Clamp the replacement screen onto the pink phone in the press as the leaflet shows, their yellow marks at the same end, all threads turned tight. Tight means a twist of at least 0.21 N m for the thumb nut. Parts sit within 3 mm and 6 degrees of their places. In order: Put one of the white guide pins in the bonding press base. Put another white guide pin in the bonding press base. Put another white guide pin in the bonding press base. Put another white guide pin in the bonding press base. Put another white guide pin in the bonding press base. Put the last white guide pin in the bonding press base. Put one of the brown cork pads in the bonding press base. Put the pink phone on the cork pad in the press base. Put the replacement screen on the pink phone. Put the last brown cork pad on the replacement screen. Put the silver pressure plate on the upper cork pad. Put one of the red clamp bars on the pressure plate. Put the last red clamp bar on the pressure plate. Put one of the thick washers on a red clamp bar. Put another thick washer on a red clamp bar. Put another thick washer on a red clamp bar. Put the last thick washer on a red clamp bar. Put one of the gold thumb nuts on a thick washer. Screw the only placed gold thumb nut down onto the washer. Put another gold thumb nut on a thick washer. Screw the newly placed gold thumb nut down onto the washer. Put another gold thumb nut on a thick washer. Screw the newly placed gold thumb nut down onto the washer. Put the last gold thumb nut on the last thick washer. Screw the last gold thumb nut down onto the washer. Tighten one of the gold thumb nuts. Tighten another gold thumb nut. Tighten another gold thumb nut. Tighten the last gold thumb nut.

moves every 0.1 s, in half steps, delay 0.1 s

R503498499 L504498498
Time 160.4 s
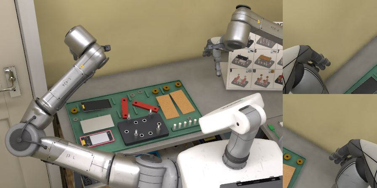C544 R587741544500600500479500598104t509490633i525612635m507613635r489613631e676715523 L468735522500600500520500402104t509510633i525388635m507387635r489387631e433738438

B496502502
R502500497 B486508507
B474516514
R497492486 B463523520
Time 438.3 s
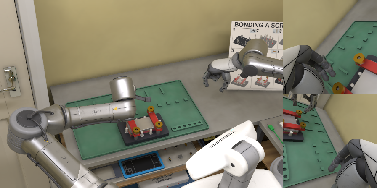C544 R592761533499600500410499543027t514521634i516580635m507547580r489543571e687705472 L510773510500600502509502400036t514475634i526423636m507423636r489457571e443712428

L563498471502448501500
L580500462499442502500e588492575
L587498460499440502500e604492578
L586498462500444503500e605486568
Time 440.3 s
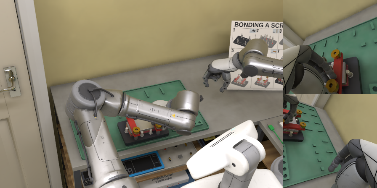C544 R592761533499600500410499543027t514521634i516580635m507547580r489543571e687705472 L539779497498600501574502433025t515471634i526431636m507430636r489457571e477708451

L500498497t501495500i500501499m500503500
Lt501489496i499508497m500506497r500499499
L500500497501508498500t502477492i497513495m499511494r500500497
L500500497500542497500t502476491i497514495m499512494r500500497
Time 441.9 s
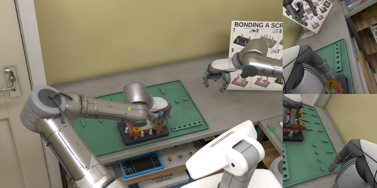C544 R592761533499600500410499543027t514521634i516580635m507547580r489543571e687705472 L538780497502600501417502444018t516467634i525433636m505433635r489454560e454694432

L501498498502556501500t502470488e479594516
L500498497500570500500t502469488
L499496492497584500500t502470488m500510495
L502496488498566499500t501471489i495521492m500508496
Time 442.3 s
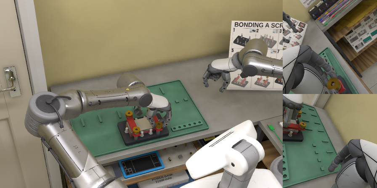C544 R592762533500600500410499543027t514521634i516580635m507547580r489543571e687705472 L538780499502600501401502487015t516466633i527431636m506437634r489453560e453712437

L502496488498532499500t501472488
Lt501471488
Lt501471488m501506497
Lt501469487i498523491m501507496
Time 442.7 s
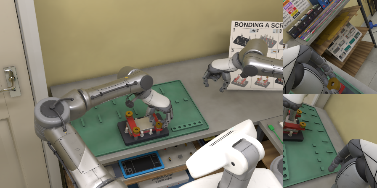C544 R592762533499600500410499543027t514521634i516580635m507547580r489543571e687705472 L538780498503600500400503508016t516467634i524431636m506438634r489453560e454716439

L500498490500530503500t503461481i497528488m500511494
L500498490500566503500t503460481m500512494
L500496490499562502500t503460480i500529488
L499498489497530500500t502461481i504531487m500511495
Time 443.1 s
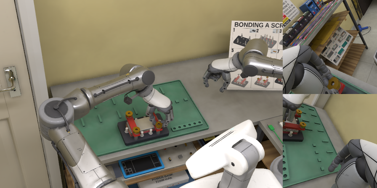C544 R592762533499600500410499543027t514521634i516580635m507547580r489543571e687705472 L539780498503600500407503536010t517463633i517431636m506442632r489453560e461721444

L493498489499508502500t501465482i502533486m500504499
Lt500467484i499532487m500505498
Lt504464482i499529489
Lt504464482
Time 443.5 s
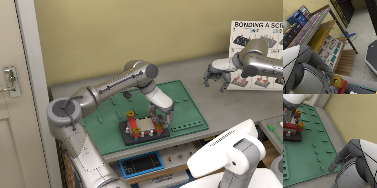C544 R592762533499600500410499543027t514521634i516580635m507547580r489543571e687705472 L540779499503600500409503542005t517461632i523430637m506450628r489453560e462721445

Lt503471487i498524492m500501499
Lt501489496i497510498
L490500487497500503500t500501500i498501500m500499500
Li499501499
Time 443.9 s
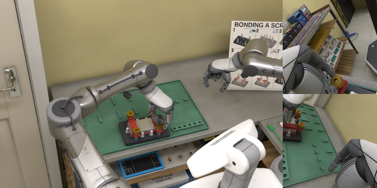C544 R592762533499600500410499543027t514521634i516580635m507547580r489543571e687705472 L539779499503600500409503542006t517461633i524428638m507451628r489453560e461721445

L493500489t500500499i500501499m500498500
L494500492t500500499i499501499m500497501
Lt500501499i499500499m501495502
Lt499505500i500498499m501485505r500501503
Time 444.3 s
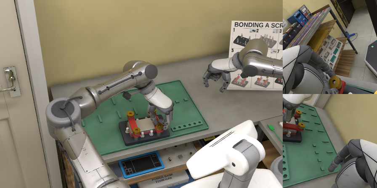C544 R592762533499600500410499543027t514521634i516580635m507547580r489543571e687705472 L539779498503600499409503541010t516464632i524425637m506452626r489453560e461721444

Lt498511501i501496498m501475507r500501505
Lt498510502i502496498m502470509r500501506e502520501
Lt499506501m501463510r500501506e500546503
Lm500461509r500502505e503558503
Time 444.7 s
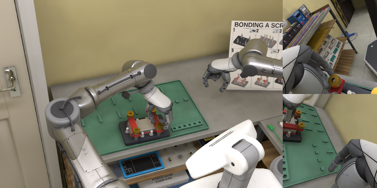C544 R591762533499600500410499543027t514521634i516580635m507547580r489543571e687705472 L538779499503600499409503541028t514474634i525419635m506442627r489454566e461725444

Li500502500m500469506r500502504e502544501
Li500503501m500504501
Li500503501m500515500
Lm500515499
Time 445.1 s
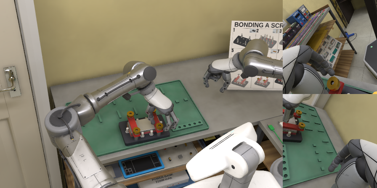C544 R592761532499600500410499543027t514521634i516580635m507547580r489543571e687706472 L539779497502600499409503542045t514475634i526421635m507408636r489457571e461730444

Lt500500501
Li500501500
hold
hold
L500498497500498500500
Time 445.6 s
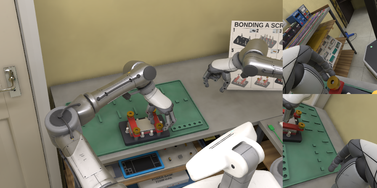C544 R592761533499600500410499543027t514521634i516580635m507547580r489543571e687706472 L538779497502600499409502542036t514475634i526424636m507423635r489457571e461730444

L500498497500496500500
L497498497500496500500
L497496497500496500500
L500490497
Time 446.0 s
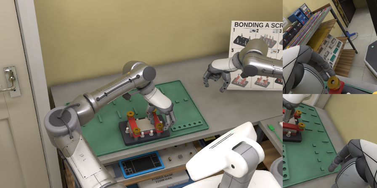C544 R592761533499600500410499543027t514521634i516580635m507547580r489543571e687706472 L538779497502600498408502539036t514475635i526423636m507423635r489457571e460730444

L500484497
L500476497
L500466497502498501500
L498472496502478501500
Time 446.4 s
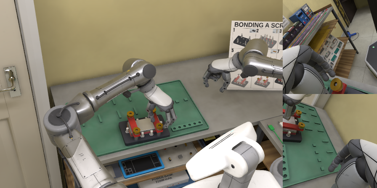C544 R592762533499600500410499543027t514521634i516580635m507547580r489543571e687706472 L538774497502600499408502538036t514475635i526424636m507423635r489457571e460727444

L498486496500448500500e462484474
L497496497501428498500e448476460
L497498497501420498500
L498498496501420498500
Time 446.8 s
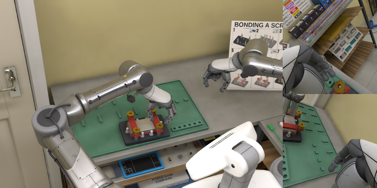C544 R592762532499600500410499543027t514521634i516580635m507547580r489543571e687706472 L538773497501600500400501491036t514475635i526424636m507423635r489457571e451722436

L500498497501420498500
L485498503501432498500
L464498512501448498500
L440500523501450498500
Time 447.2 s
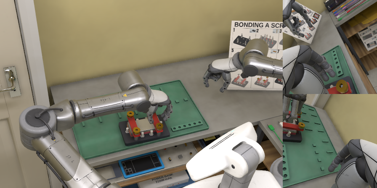C544 R592761533499600500410499543027t514521634i516580635m507547580r489543571e687706472 L535773499501600501417501444036t514475635i526424636m507423635r489457571e444716429

L422500532501444498500
L417500532502442501500
L421498531502444501500
L434498526502452501500e487502484
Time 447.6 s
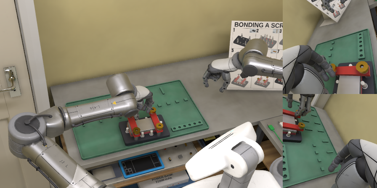C544 R592761533499600500410499543027t514521634i516580635m507547580r489543571e687706472 L518773506502600501448502415036t514475635i526424636m507423635r489457571e438717423

L454500519502464501500
L471500510500478500500
L487498503
L496498499502498501500
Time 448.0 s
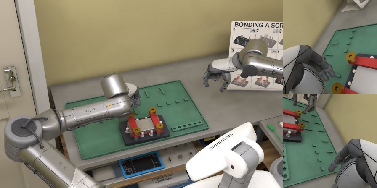C544 R592761533499600500410499543027t514521634i516580635m507547580r489543571e687706472 L511773509502600502464502407036t514475635i526424636m507423635r489457571e437717421

L500498497
hold
hold
hold
L501512498
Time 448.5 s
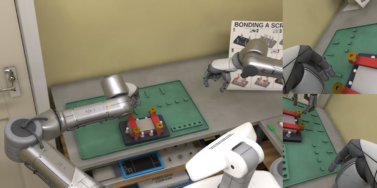C544 R592761533499600500410499543027t514521634i516580635m507547580r489543571e687706472 L511773509501600502464502407036t514475635i526424636m507423635r489457571e437717421

L504526498
L503530497
L500526497500502500500t500497500i500503500m500502500
L500514497t501494500i500506500m500505500
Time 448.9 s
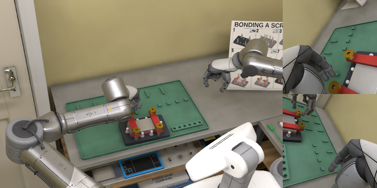C544 R592762533499600500410499543027t514521634i516580635m507547580r489543571e687706472 L511778509501600502464502407036t514475635i526424636m507423635r489457571e438721422

L500504497500502500500i500506500m500505500
L500498497500502500500t501495500i500506500m500505500
L500498497500502500500t501495500i500506500m500505500
L498498499500504500500t500500499i500506500m500505500
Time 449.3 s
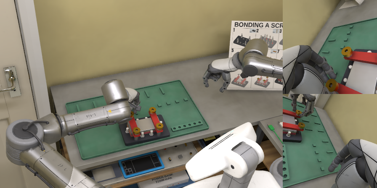C544 R592761533499600500410499543027t514521634i516580635m507547580r489543571e687706472 L512779509501600502462502407024t515470635i526430636m506428635r489457571e438722422

Li500501500m500505500
L500498497500502500500t501486497i499507498m500504498r500500499
L498498496500504500500t503473492i498512495m500509495r500500497
L498498496500518500500t504469489i498515494m500511494
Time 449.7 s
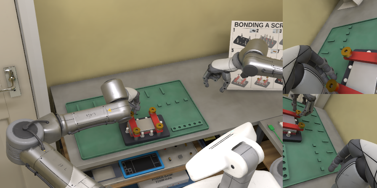C544 R592762533499600500410499543027t514521634i516580635m507547580r489543571e687706472 L512779510501600502460502408020t515469634i526433636m507432635r489457570e437721422

L500498497500528500500t502476492i498513496m500509496r500500497
L500498497500520500500t502477492r500500497
Lt502477492i497514495r500500497
Lt503474491i497516494m499510496r500500497
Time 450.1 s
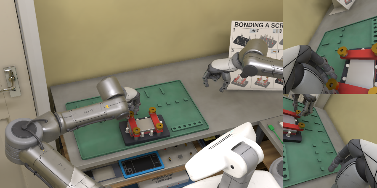C544 R592761533499600500410499543027t514521634i516580635m507547580r489543571e687706472 L511779509501600501448502415018t516467634i527432636m507432635r489457566e437720422

Lt503471489i496517493m499512495r500499497
L500498497500506500500t504464484i496521492m499515493r500499497
L500498497500536500500t505459480i495524490m500517491
L500498497500566500500t505461482i496523491m500516492r500499498
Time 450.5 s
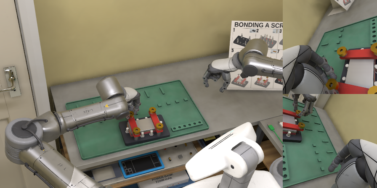C544 R592761533499600500410499543027t514521634i516580635m507547580r489543571e687706472 L511780509501600501446502416018t516467634i526433636m506433634r489456563e437720422

L501496498501552498500t503470488i497519493m500512495r500499498
L503496497501522498500t503470488r500499499
L501496496500506500500t504466485i496520492m500513494r500498499
Lt504462483i495522491m500515493
